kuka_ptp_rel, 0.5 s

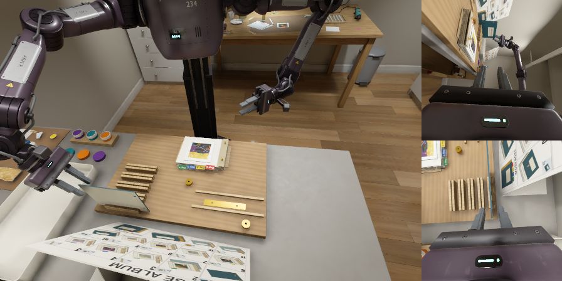R joints 102 36 -132 48 -46 56 -138, 656 -311 152, 10 50 -86, 98 -20 0, 30. L joints 22 89 -91 118 38 44 -38, 337 195 132, 48 -88 0, 0 0 100, 26. Torso joints 791. Base. Camera 984 96 663, -68 -4 -73, 2 100 -8

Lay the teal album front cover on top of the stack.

R: PTP_REL {A1 -0.08, A2 -0.12, A3 -0.06, A4 -0.21, A5 0.05, A6 0.13, A7 0.01}
R: GRIP(0.0)
L: GRIP(29.7)
